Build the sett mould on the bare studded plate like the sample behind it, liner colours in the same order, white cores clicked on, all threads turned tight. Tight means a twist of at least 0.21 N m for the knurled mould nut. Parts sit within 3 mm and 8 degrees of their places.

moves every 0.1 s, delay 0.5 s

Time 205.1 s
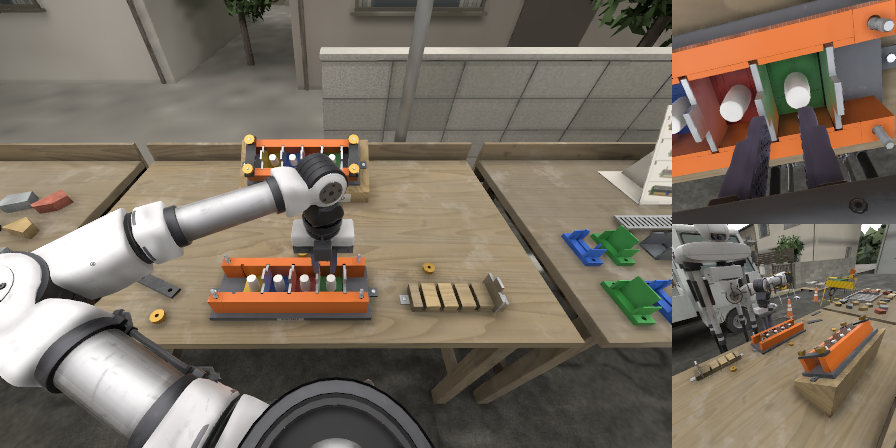C544 R501617334500600501600500500022e423561292 E500545

R552500499e544497536
R552500500e545500533
R552499500
R552499499
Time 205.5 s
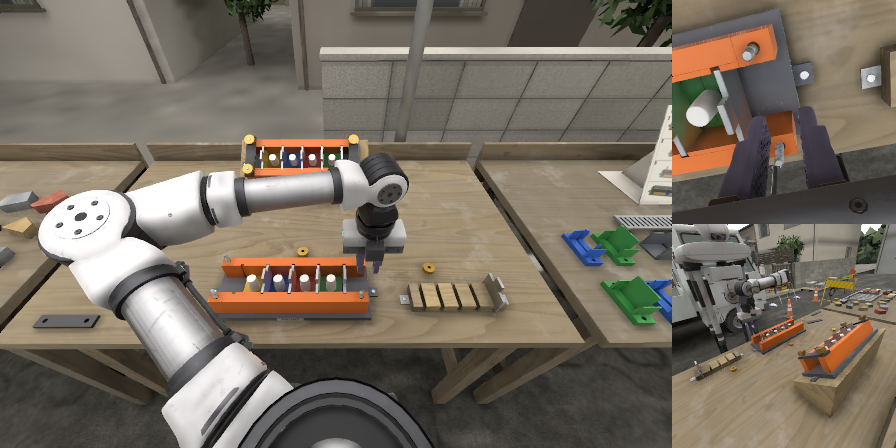C544 R524617333500600500600500500022e438557311 E500545

R552500499
R552500499
R552499500
R550499500
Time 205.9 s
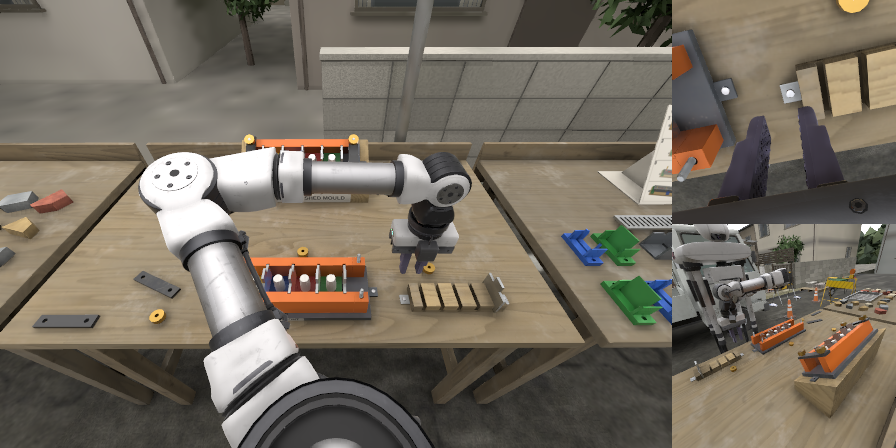C544 R546617332499600500600501499022e459555325 E500545

R547500499
R540500499
R530500500
R516500500
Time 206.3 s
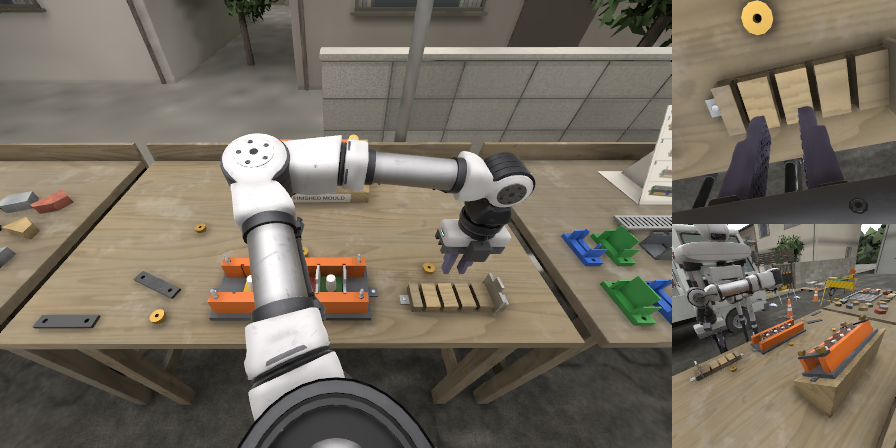C544 R569616332499600500600501499022e481554333 E500545

R505500500
hold
hold
R500508494499501500500
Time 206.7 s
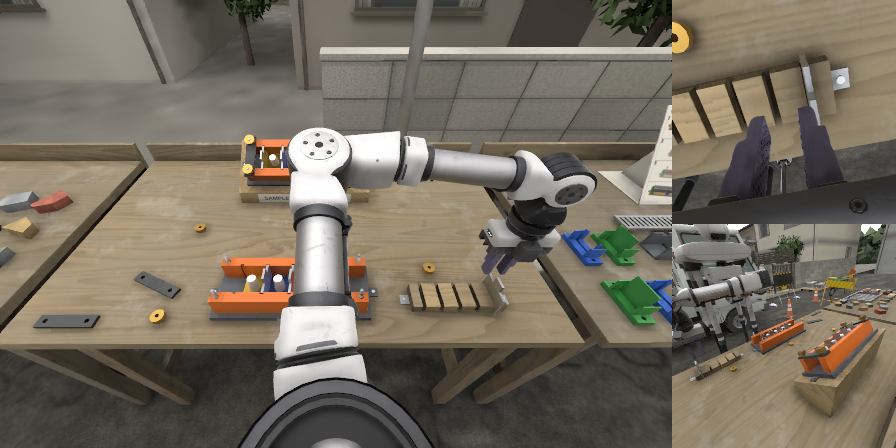C544 R588616331499600500600501499022e499554335 E500545

R500516490
R500520492
R500519496
R500516499
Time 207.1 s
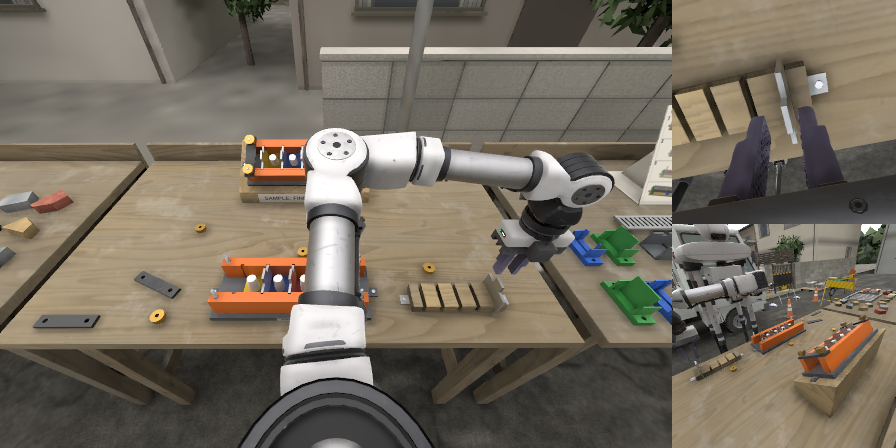C544 R591616331500600500600500499022e500554335 E500545

R500513500
hold
R500502500
hold
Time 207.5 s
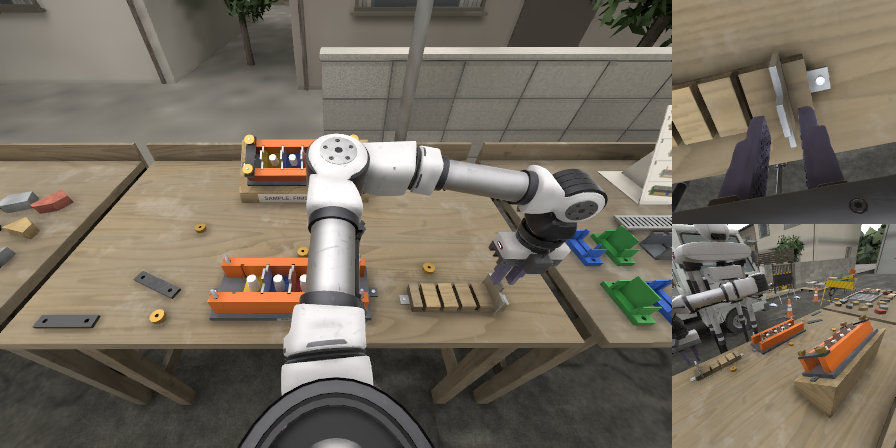C544 R591624328500600499600500498022e501558336 E500545

R500500500500500500478
hold
hold
hold
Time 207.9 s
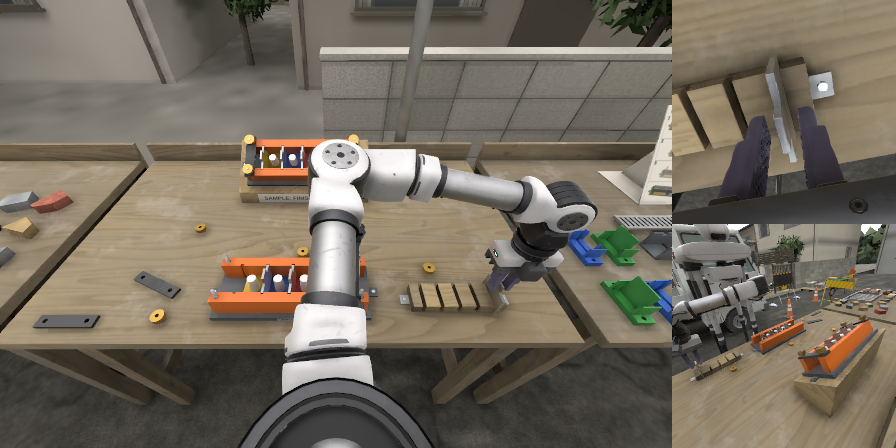C544 R591627328500600499600500498022e501559336 E500545

hold
hold
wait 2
R500490500
R497480500
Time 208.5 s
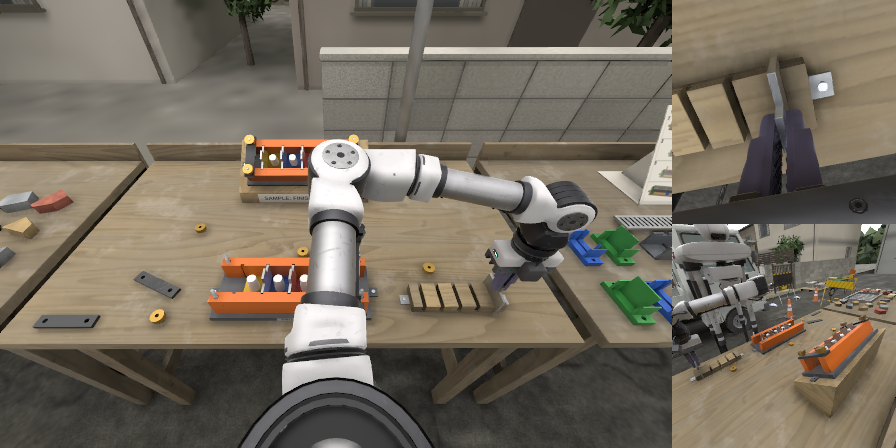C544 R591627328500600499600500498005e501559336 E500545

R485474501e483492498
R470475502e469490496
R459480502e457491494
R452485501e451493491
R449487502e448493487
R448488502e448495484
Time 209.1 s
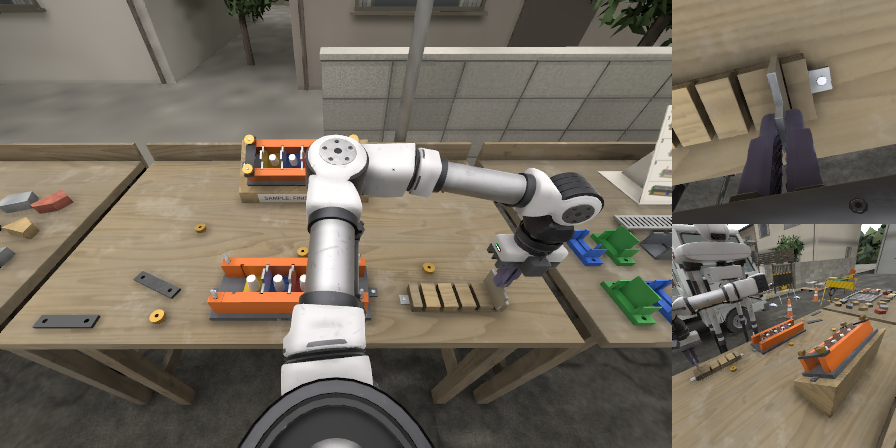C544 R588620328500600500600500498005e497557336 E500545

R449488502
R449488502
R449488502
R449488502
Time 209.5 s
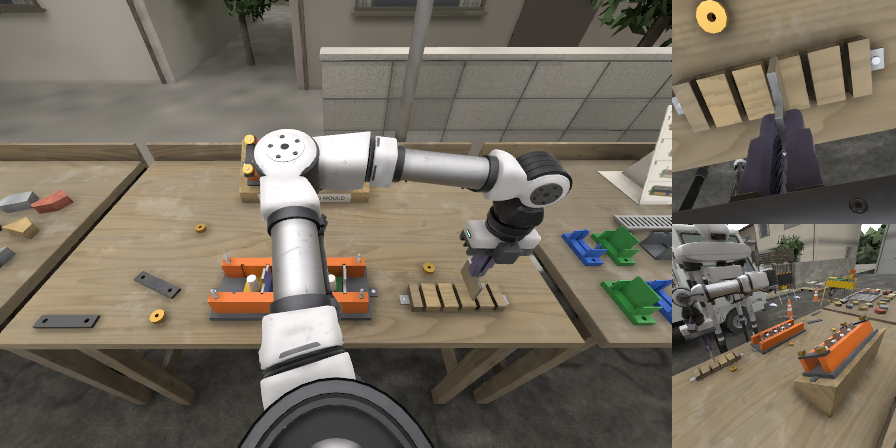C544 R568613329500600500600500498005e477553332 E500545

R449488501
R449488502e456507467
R448490502
R448492502
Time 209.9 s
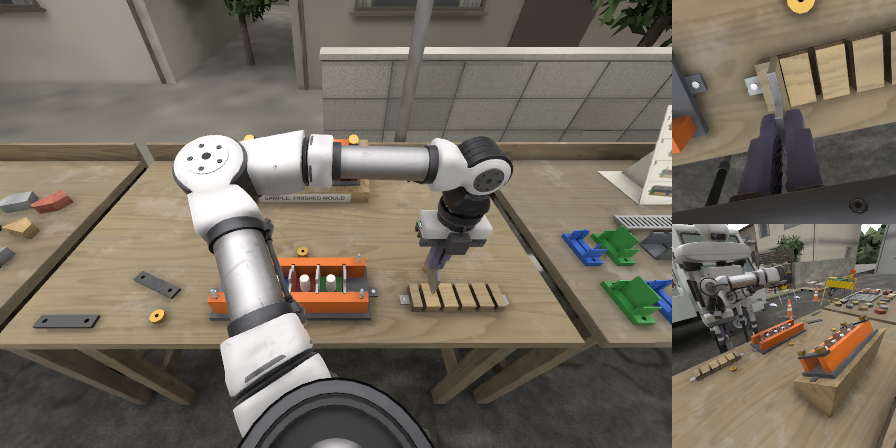C544 R546608330500600500600500498005e455552322 E500545

R448495502
R448499502
R448501502e471507456
R448502502e476499454
